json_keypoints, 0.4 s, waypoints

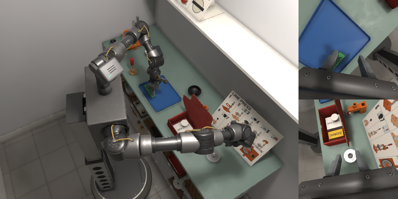R 681 -185 260, -15 47 -87, 95 31 0, 39. L 381 335 121, 9 -8 -99, -70 -71 0, 58. Base. Camera 129 -714 1531, 11 57 -81, 98 -19 0
{"right": {"points": [699.6, -240.4, 365.1, 653.3, -193.7, 260.4, 709.5, -175.5, 260.4]}, "left": {"points": [370.0, 345.0, 240.3, 353.5, 307.4, 121.0, 407.9, 362.7, 121.3]}, "base": [0.0, 0.0, 0.000]}

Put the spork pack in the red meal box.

{"right": {"points": [699.5, -241.0, 364.5, 653.2, -194.3, 259.9, 709.4, -176.1, 259.9]}, "left": {"points": [343.9, 440.1, 218.3, 307.4, 427.1, 98.3, 380.4, 453.4, 98.3]}}
